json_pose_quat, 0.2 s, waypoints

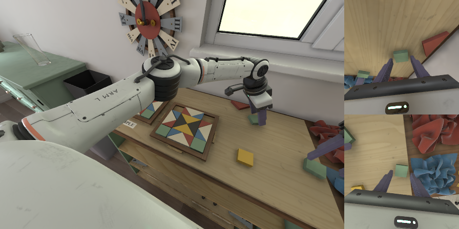R 479 -331 65, -1 0 -100, -29 -96 0, 63. L 630 -151 43, 22 -47 -86, 91 42 0, 63. Base. Head 27 46. Camera 142 36 425, 62 31 -72, 45 -89 0
{"right": {"position": [0.479, -0.331, 0.065], "rotation": [0.001, 0.989, -0.146, -0.004], "gripper": 0.063}, "left": {"position": [0.630, -0.151, 0.043], "rotation": [0.226, 0.519, 0.812, -0.143], "gripper": 0.063}, "base": [0.000, 0.000, 0.000], "head": [0.469, 0.808]}

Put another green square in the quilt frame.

{"right": {"position": [0.479, -0.330, 0.066]}, "left": {"position": [0.632, -0.151, 0.039], "rotation": [0.221, 0.518, 0.815, -0.137]}, "base": [0.000, 0.000, -0.001], "head": [0.487, 0.797]}
